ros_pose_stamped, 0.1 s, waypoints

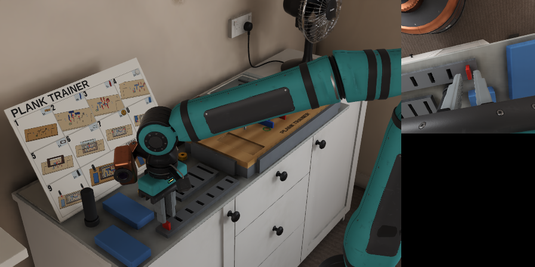R 277 382 64, 0 0 -100, -41 91 0, 20. Camera -563 661 792, 79 -35 -50, -42 -91 -3
pose: {position: {x: 0.2772, y: 0.3816, z: 0.0644}, orientation: {x: -0.211, y: 0.977, z: -0.002, w: 0.000}}
gripper: {position: 0.0200}

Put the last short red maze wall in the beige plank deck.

pose: {position: {x: 0.2780, y: 0.3826, z: 0.0415}, orientation: {x: -0.209, y: 0.978, z: 0.001, w: 0.000}}
